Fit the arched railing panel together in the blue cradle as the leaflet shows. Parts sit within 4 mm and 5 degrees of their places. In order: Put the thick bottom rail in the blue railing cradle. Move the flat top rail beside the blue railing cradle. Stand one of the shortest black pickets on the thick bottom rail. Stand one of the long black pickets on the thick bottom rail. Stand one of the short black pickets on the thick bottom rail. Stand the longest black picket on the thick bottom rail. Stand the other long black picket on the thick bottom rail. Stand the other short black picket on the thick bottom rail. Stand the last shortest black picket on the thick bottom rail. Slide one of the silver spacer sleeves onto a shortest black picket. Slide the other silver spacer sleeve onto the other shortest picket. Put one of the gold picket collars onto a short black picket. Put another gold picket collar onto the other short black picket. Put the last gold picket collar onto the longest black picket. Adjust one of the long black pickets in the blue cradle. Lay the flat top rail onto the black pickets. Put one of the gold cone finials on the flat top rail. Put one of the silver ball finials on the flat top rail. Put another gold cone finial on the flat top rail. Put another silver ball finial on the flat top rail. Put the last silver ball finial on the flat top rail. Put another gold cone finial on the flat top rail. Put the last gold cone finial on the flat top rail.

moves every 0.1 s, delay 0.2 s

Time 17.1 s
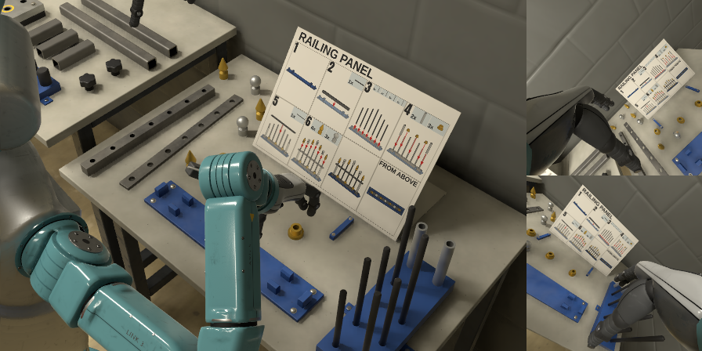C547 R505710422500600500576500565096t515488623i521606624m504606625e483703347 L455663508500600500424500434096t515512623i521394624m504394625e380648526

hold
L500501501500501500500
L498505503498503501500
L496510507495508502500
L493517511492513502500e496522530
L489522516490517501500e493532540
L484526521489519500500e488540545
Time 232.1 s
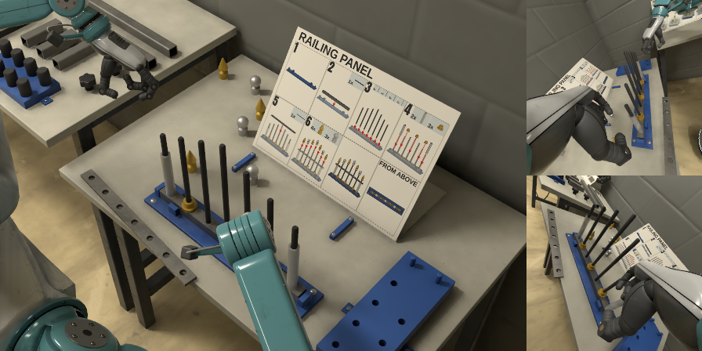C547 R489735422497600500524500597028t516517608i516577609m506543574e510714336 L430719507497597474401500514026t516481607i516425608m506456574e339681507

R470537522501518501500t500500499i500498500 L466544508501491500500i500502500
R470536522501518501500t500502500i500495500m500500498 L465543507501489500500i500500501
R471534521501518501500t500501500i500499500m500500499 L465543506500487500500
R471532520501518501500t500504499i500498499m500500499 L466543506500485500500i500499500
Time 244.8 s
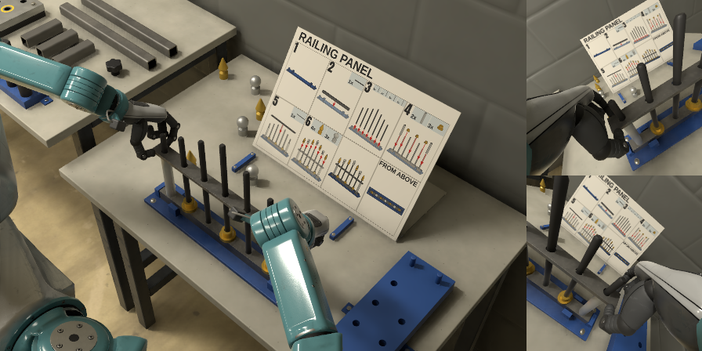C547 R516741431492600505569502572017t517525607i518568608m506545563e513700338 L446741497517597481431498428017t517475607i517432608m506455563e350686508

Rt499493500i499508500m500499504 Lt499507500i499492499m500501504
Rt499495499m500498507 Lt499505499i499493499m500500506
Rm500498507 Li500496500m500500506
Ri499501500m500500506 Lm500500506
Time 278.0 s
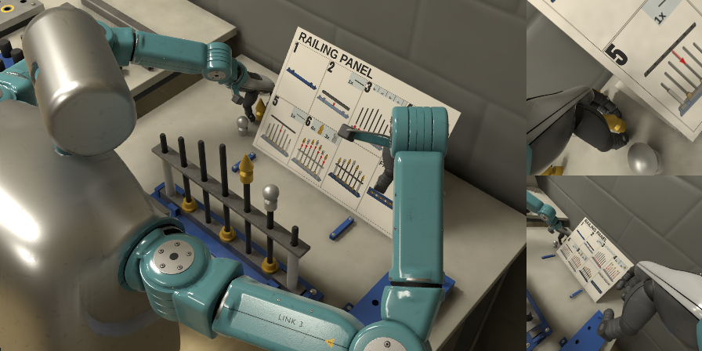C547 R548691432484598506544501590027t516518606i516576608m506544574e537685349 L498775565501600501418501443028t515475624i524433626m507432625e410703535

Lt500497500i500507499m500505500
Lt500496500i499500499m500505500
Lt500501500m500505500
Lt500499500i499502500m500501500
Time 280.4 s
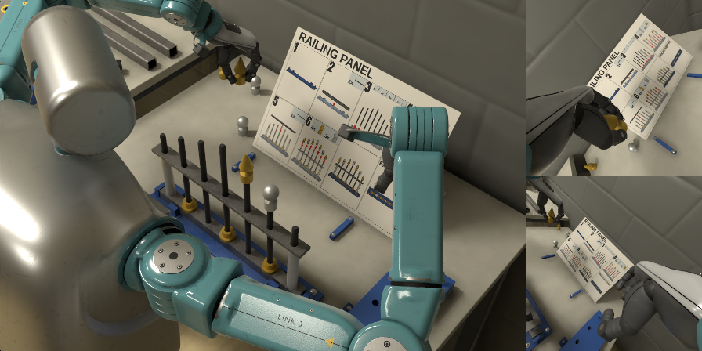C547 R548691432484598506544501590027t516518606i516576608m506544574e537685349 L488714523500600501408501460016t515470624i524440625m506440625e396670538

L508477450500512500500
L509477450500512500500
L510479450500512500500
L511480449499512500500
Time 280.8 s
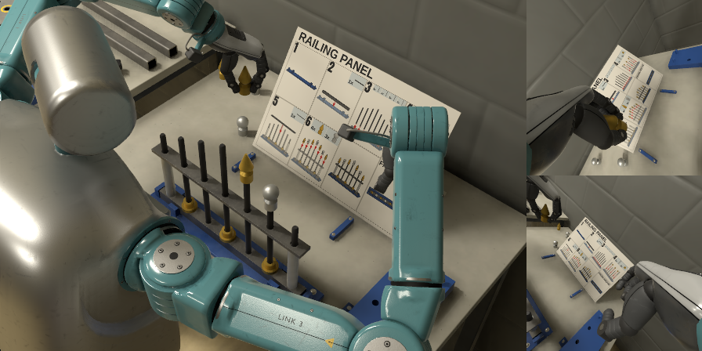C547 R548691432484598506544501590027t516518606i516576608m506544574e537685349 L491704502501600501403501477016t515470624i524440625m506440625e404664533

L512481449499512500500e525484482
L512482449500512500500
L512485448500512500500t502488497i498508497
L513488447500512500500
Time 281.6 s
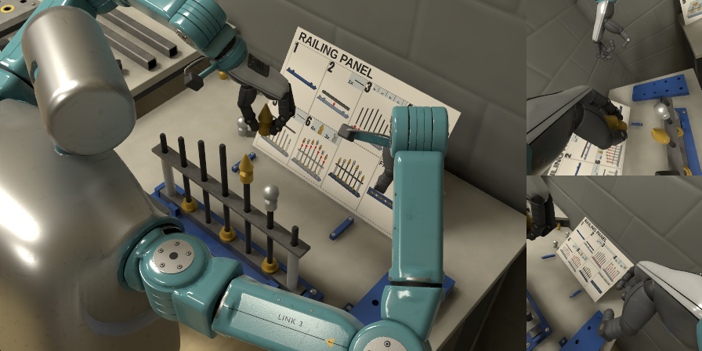C547 R548691432484598506544501590027t516518606i516576608m506544574e537685349 L501693461500600500400500508016t516471624i524440625m506440625e425655518

L516523461500506499500e521498473
L517532464499505499500e521504475
L515540471499504499500
L512544477500503500500
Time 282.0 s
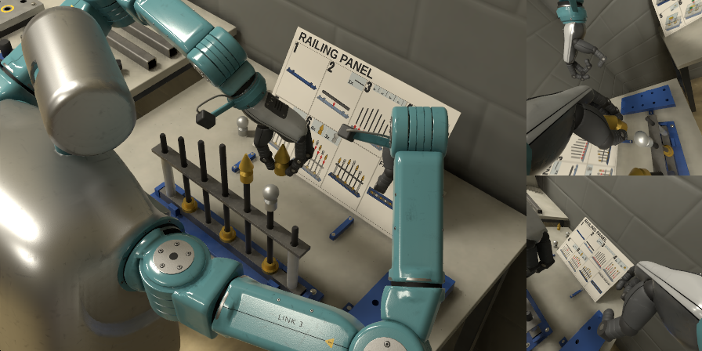C547 R548691432484598506544501590027t516518606i516576608m506544574e537685349 L509702441500600500402500520016t516471624i524440625m506440625e438654503

L507539486500502500500e516524494
L503530493e509519500
L500517499t501488497m500503499e503508501
L500506500
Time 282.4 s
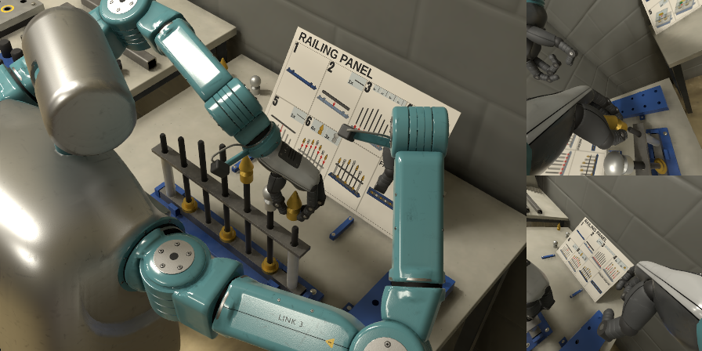C547 R548691432484598506544501590027t516518606i516576608m506544574e537685349 L512718434500600500403500524016t516471624i524440625m506440625e445663499

L500500500
hold
hold
L501502499500500498500e500504503
L502504498500500496500e502508503
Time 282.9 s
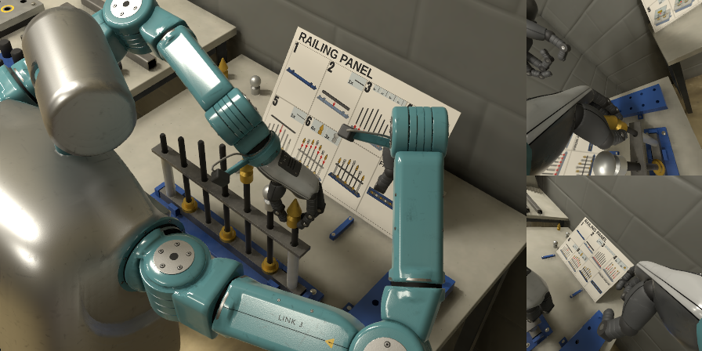C547 R548691432484598506544501590027t516518606i516576608m506544574e537685349 L512719434500600500403500524016t516471624i524440625m506440625e445663499

L502504499e503510501
L501504500e503509501
L500506500e502508502
L500507500
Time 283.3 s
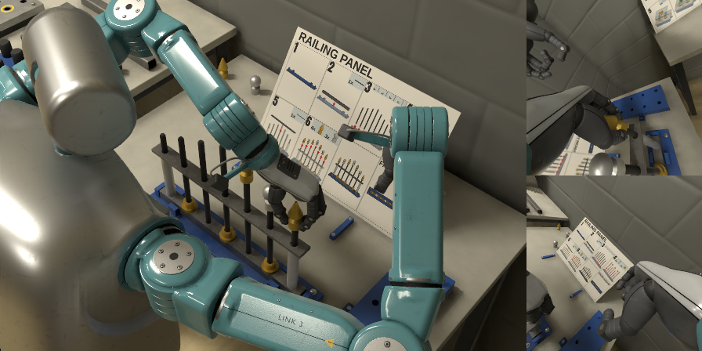C547 R548691432484598506544501590027t516518606i516576608m506544574e537685349 L513721434503600500403503524016t515471624i524440625m506440625e446667500

L500505500
hold
hold
hold
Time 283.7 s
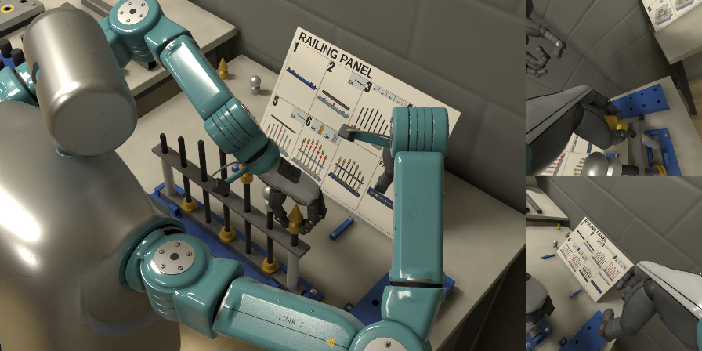C547 R548691432484598506544501590027t516518606i516576608m506544574e537685349 L513723434503600500403503524016t515471624i524440625m506440625e446668500

hold
L500503500
L500506501501500500500
L500508501
L500508500e502509501
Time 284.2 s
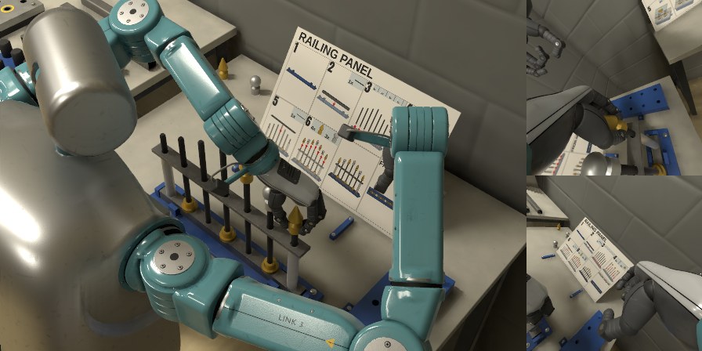C547 R548691432484598506544501590027t516518606i516576608m506544574e537685349 L513724434503600500403503524016t515471624i524440625m506440625e446669500

Le502508501
hold
hold
hold
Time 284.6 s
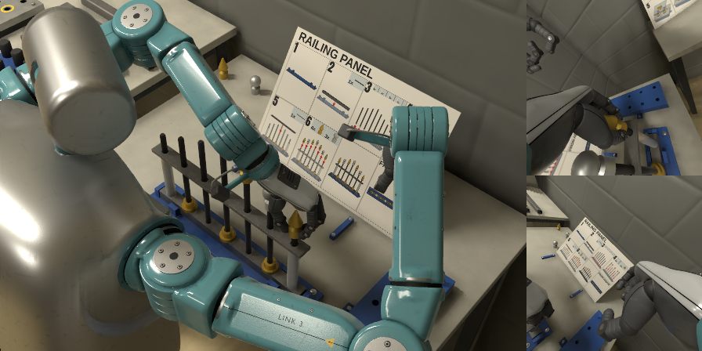C547 R548691432484598506544501590027t516518606i516576608m506544574e537685349 L513727434503600501403503524016t515471624i524440625m506440625e447671500

L500501500
L500501500500499500500t500494499i499504499m500502500
L500501500500498500500t500501500i500501500m500501500
L500501500500498500500i500499500m500499500
Lt500501500i500498500m500498500
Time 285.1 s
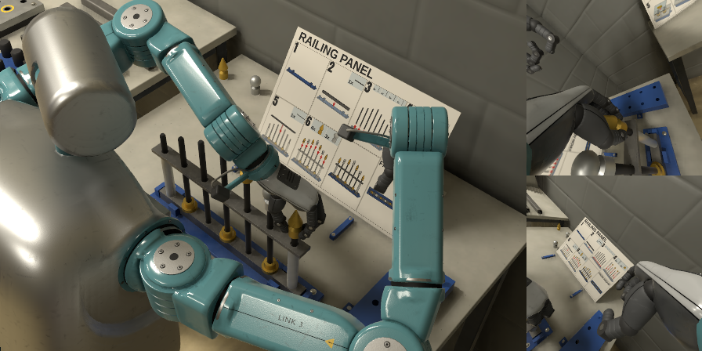C547 R548691432484598506544501590027t516518606i516576608m506544574e537685349 L513727434503600501403503523017t515471624i524439625m506440625e447671500

L500501500500499500500t500501500i500497500m500497500
Lt500502500i500497500m500497500
Lt500508500i500491500m500490500
Lt500506500
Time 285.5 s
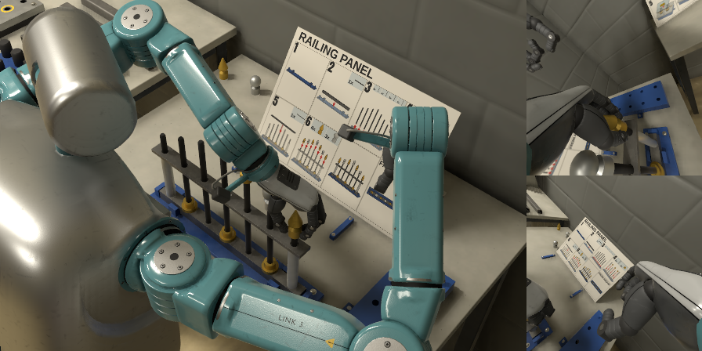C547 R548691432484598506544501590027t516518606i516576608m506544574e537685349 L513727434503600501402503521020t515473624i524437625m506438625e447671500

Lt500503500
Lt500499500i500499500m500499500
L500493500t500501500i500499500m500499500
L500483500t500501500i500499500
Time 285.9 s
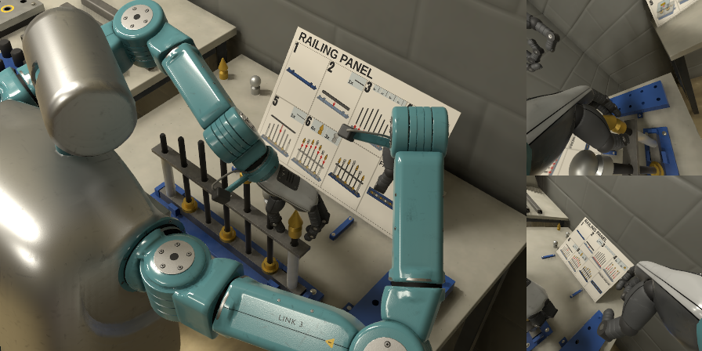C547 R548691432484598506544501590027t516518606i516576608m506544574e537685349 L513727434503600501402503521035t515479624i524429625m506428625e447671500

L501474501
L500470501
L500469500e494483498
L500468500e493474493
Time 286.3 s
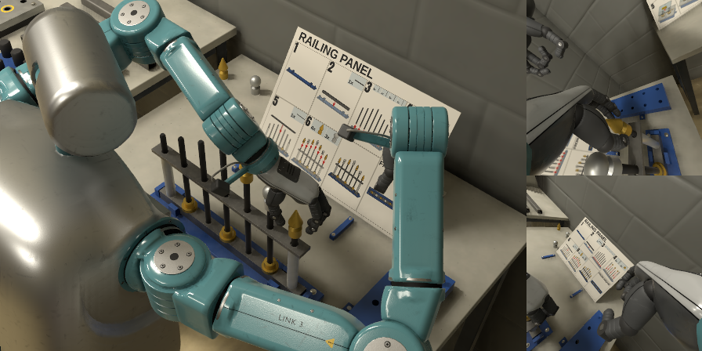C547 R548691432484598506544501590027t516518606i516576608m506544574e537685349 L513719434503600501402503521037t515479624i524428625m506427625e446667500

L499472503e492477496
L497479510e491487505
L494487524e486494518
L490490538500500501500
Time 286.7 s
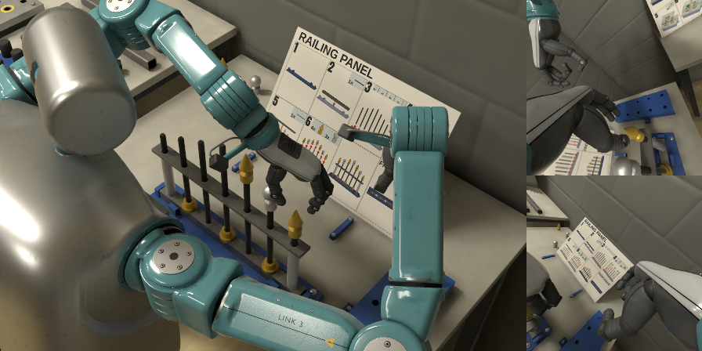C547 R548691432484598507544501590027t516518606i516576608m506544574e537685349 L512707435503600501402503521037t515479624i524428625m506427625e442659499

L487496547
L487502551
L487509552500498501500
L488514552500497501500
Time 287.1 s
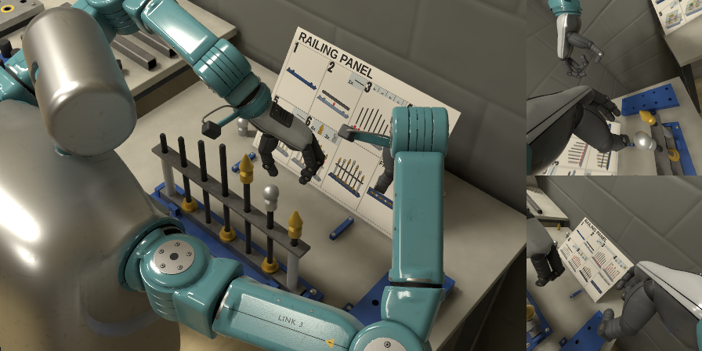C547 R548691432484598507544501590027t516518606i516576608m506544574e537685349 L508704451503600501402503521037t515479624i524428625m506427625e433660513

L489520551500496501500
L489523550500496501500
L490525548500496500500
L490526547500496500500
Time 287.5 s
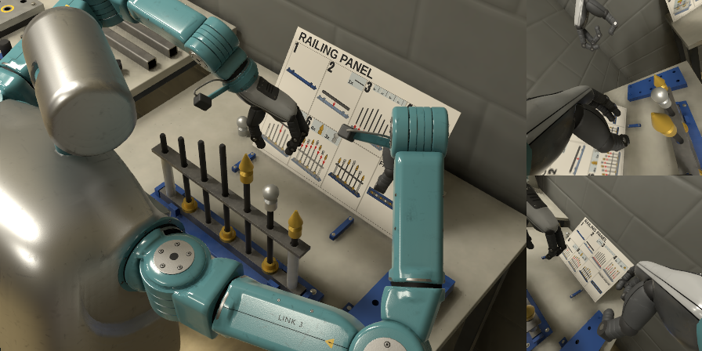C547 R548691432484598507544501590027t516518606i516576608m506544574e537685349 L503710473502600501401502516037t515479624i524428625m506427625e422668526

L490528547500495501500
L491529547500495501500
L491530546500495500500
L491529546500495500500
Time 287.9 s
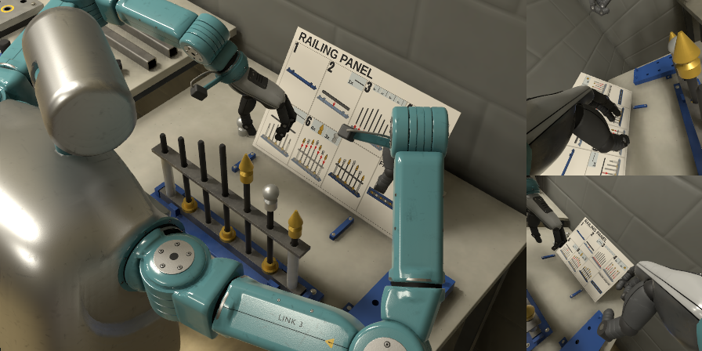C547 R548691432484598507544501590027t516518606i516576608m506544574e537685349 L499722493502600500401501510037t515479624i524428625m506427625e411677534

L490529546500494501500e478515509
L491529547500494500500e479513507
L490528547501494500500
L489528547500494500500
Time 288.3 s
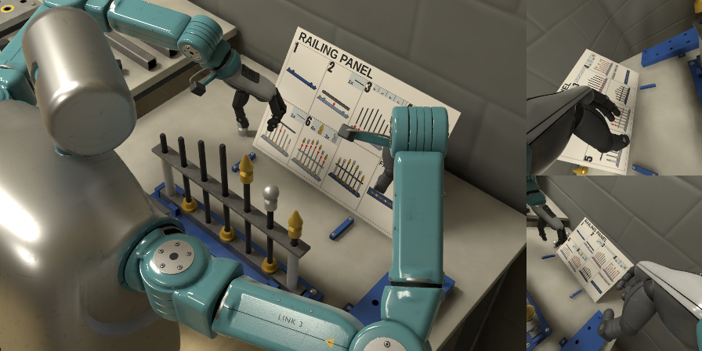C547 R548691432484598507544501590027t516518606i516576608m506544574e537685349 L496734512501600500400501502037t515479624i524428625m506427625e402684539

L489527547500493501500
L489525548500493501500
L488524547500492500500
L488525545500492500500
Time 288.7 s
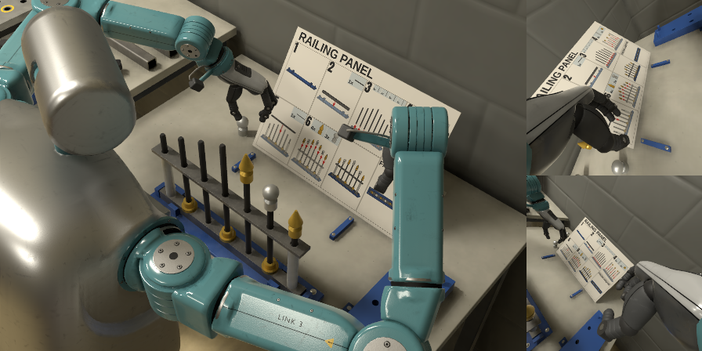C547 R548691432484598506544501590027t516518606i516576608m506544574e537685349 L492744530501600500400501494037t515479624i524428625m506427625e396689540

L491524535500493500500
L494522523e498507500
L497515511501498500500
L499506504
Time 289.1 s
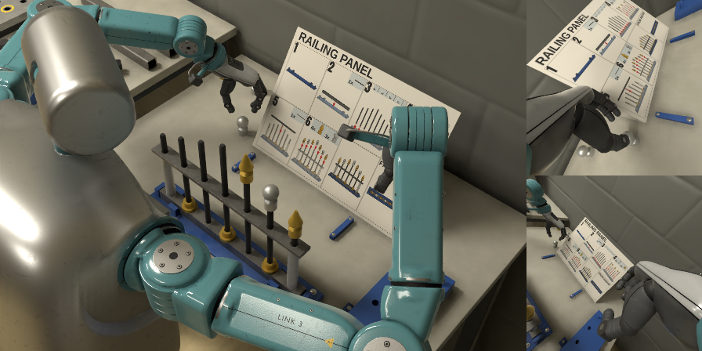C547 R548691432484598506544501590027t516518606i516576608m506544574e537685349 L487756549500600499401500483037t515479624i524428625m506427625e392695541

hold
hold
hold
hold
L500500499
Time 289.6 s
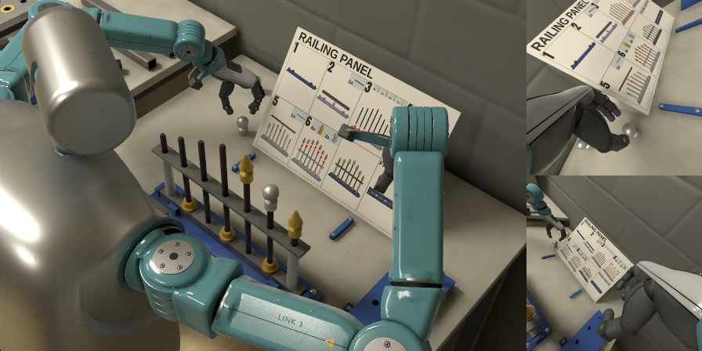C547 R548691432484598506544501590027t516518606i516576608m506544574e537685349 L487758551500600500402500482037t515479624i524428625m506427625e392696541

hold
hold
L500507500
L500515500
L500520500
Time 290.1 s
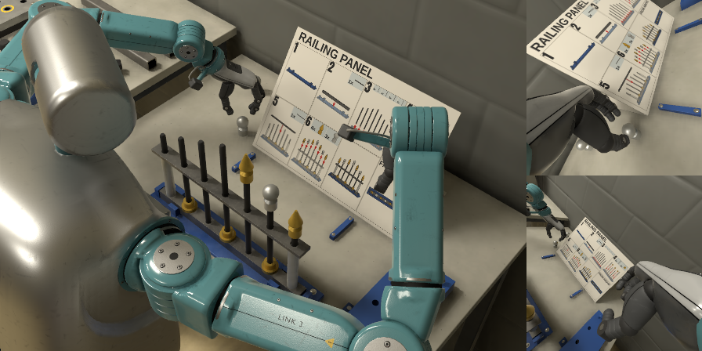C547 R548691432484598506544501590027t516518606i516576608m506544574e537685349 L487759550500600500402500482037t515479624i524428625m506427625e392696541

L500521501
L500522500
L500521500499500500500
L500519499
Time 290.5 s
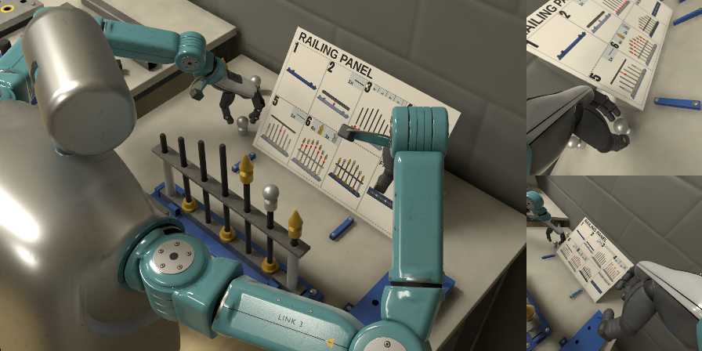C547 R548691432484598506544501590027t516518606i516576608m506544574e537685349 L487768551500600500402500482037t515479624i524428625m506427625e394700540

L500516500
L500510500
hold
hold
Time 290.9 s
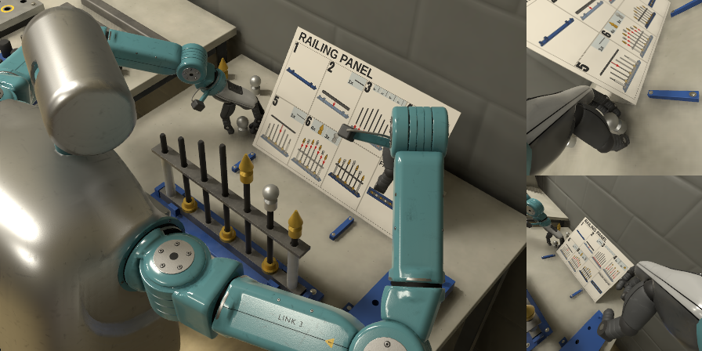C547 R548691432484598506544501590027t516518606i516576608m506544574e537685349 L487775550500600499402500482037t515479624i524428625m506427625e395704539

hold
Lt500495500i500505500m500505500
hold
Lt500495500i500505500m500505500
Lt500496500i500505500m500505500
Lt500496500i500505500m500505500
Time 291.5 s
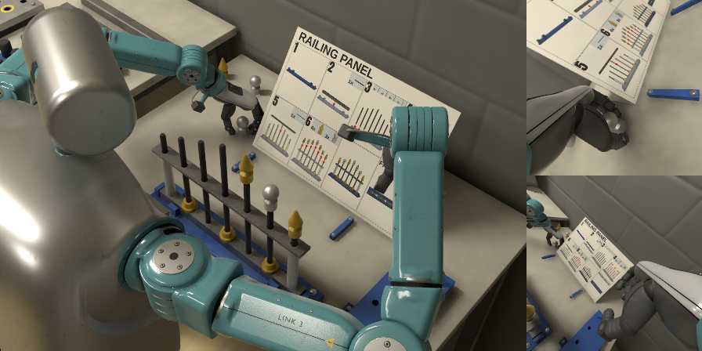C547 R548691432484598506544501590027t516518606i516576608m506544574e537685349 L487775550500600499402500482028t515475624i524432625m506432625e395704539

Lt500496500i500506500m500505500
Lt500496500i500506500m500501500
Lt500501500i500506500m500499500
Lt500496499i499502499m500503499
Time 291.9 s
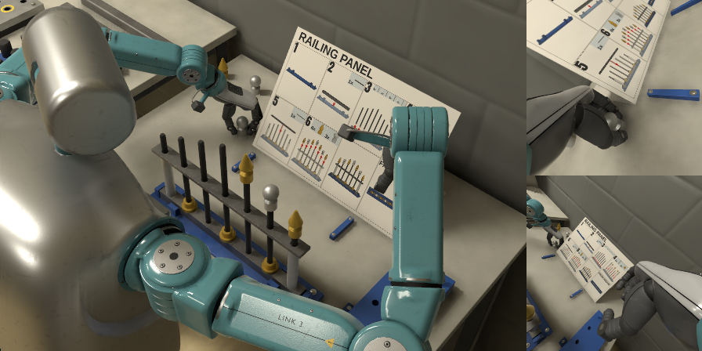C547 R548691432484598506544501590027t516518606i516576608m506544574e537685349 L487775550500600499402500482020t515471624i524437626m506436626e395704539

Lt501491497i499503498m500505498
L500496500t501493498i499501499m500503499
L500489500t501493498i500502499m500503499
L498481498t501493499i499504499
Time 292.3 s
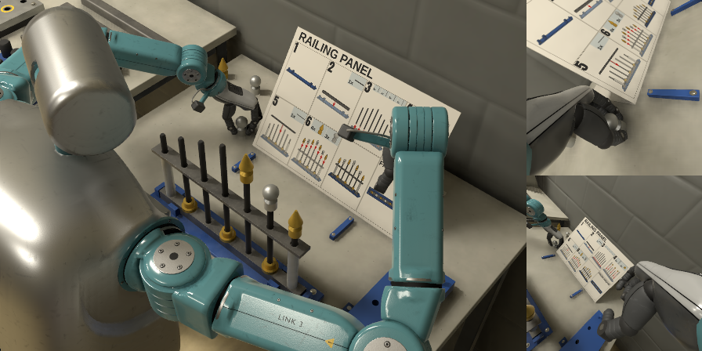C547 R548691432484598506544501590027t516518606i516576608m506544574e537685349 L487775550500600499402500482017t515470624i524439625m507438625e395704539

L493477493500501500500t501492498m500504498e489485504
L486473486500503500500m499505498
L478469477500505500500t501490497i499505498
L473465470500507500500t501489497i499506498m500506498
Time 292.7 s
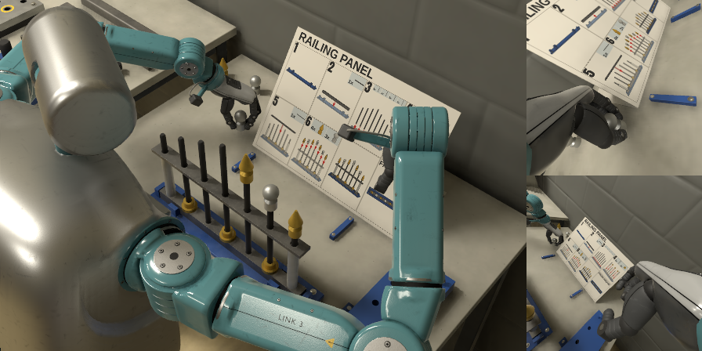C547 R548691432484598506544501590027t516518606i516576608m506544574e537685349 L485767548500600500401500483016t515470624i523439625m507438625e390699541

L473465466500508500500
L479465464500508500500
L486464461500508501500e489482499
L494464458499509501500e498481500
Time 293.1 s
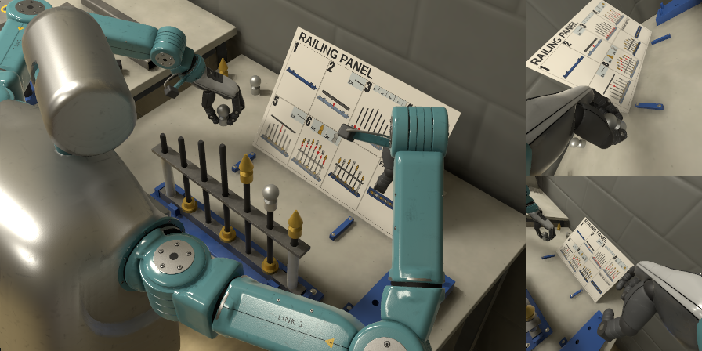C547 R548691432484598507544501590027t516518606i516576608m506544574e537685349 L474753536501600500400501493016t515469624i523439625m507438625e378693541

L501465456499509501500e509481500
L507466456499508501500
L512466456500508500500
L514467456500508500500
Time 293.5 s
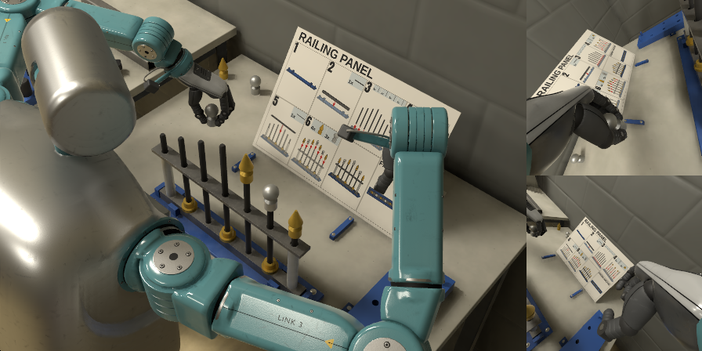C547 R548691432484598506544501590027t516518606i516576608m506544574e537685349 L472738519500600500400500505016t515469624i523439625m507438625e380685541

R500500500 L514467457500509500500
L513467457499509500500
L512467457499508500500
L511466457500508500500e530477490
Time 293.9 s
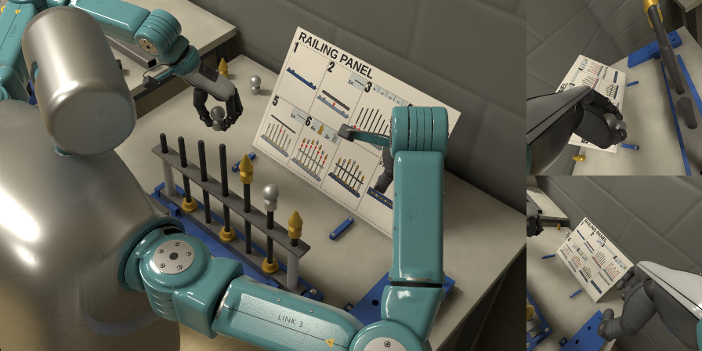C547 R548691432484598506544501590027t516518606i516576608m506544574e537685349 L477726503500600500401500515016t515469624i523439625m507438625e389679541

L508465458500509500500e528474487
L505464458500510500500e524474487
L501463459499510500500
L499467461499509500500
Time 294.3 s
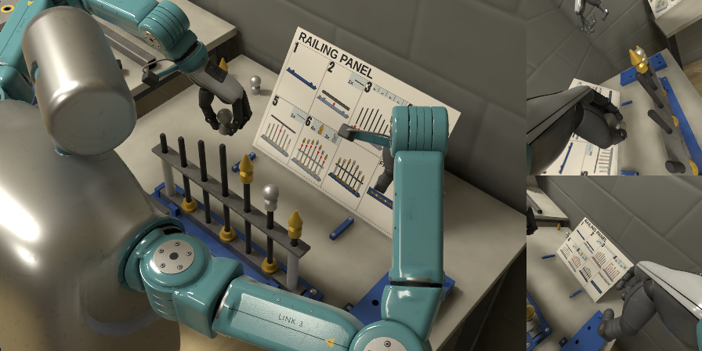C547 R548691432484598506544501590027t516518606i516576608m506544574e537685349 L481710483500600500404500529016t515469624i523439625m507438625e403667535

L498474466500508500500
L498485474500506499500
L498497484500504500500
L499503492499502500500
